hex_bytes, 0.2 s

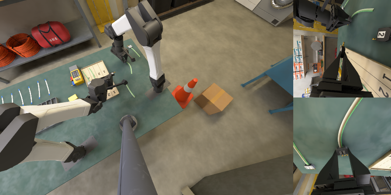R -169 603 543, -19 97 13, -57 0 -82, 31. L -225 527 356, -18 34 92, 6 94 -33, 9. Camera 619, 0 93 36, 100 0 0

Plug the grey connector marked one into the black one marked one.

7EC8216C77D28227C5B87800800800800800800FFF
